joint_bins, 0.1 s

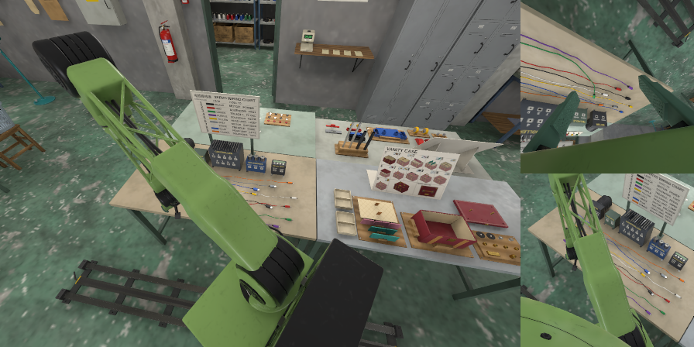R joints 0 56 143 10 -43 7, 651 -31 203, 41 -12 -91, 27 96 0, 104. Torso joints 924. Base. Camera -12 134 1062, 40 -52 -75, -79 -61 0

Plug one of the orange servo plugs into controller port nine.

128 128 128 128 128 128 255 128 146 140 115
